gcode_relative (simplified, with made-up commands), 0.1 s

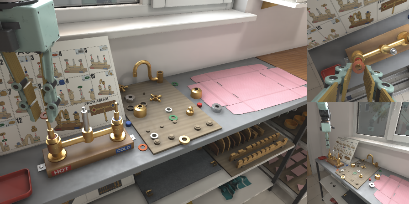R 607 623 973, 0 0 -100, -50 -86 0, 28. Camera 109 617 1303, 71 -42 -56, -48 -87 5

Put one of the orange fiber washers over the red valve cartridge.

G91 G1 X0.1 Y0.0 Z-7.6 A0.0 B0.0 C0.0 S23.7
